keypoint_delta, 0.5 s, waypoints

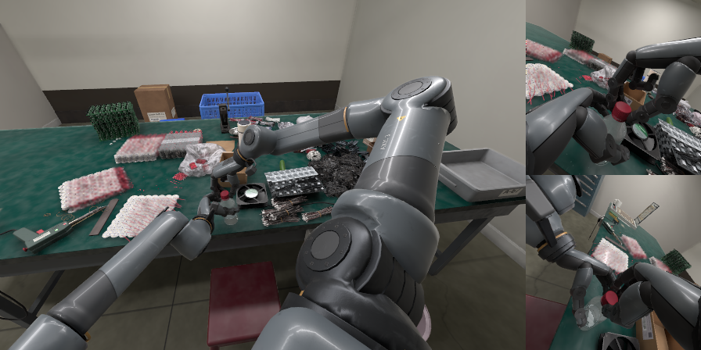R -119 455 505, -1 100 0, -99 -1 16, 15, tips 21 32 123, 26 69 125, 6 57 122, -14 43 56. L -120 502 502, 62 48 63, 71 0 -70, 66, tips 17 -5 123, 27 -88 125, 6 -88 125, -16 -88 121. Camera 1339, 0 60 80, 100 0 0

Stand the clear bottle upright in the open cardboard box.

R500461507486501502515501499t499530487i498474491m500493498r500500501 L460470460497500503503500496t500500500i500500500m500499500r500499500
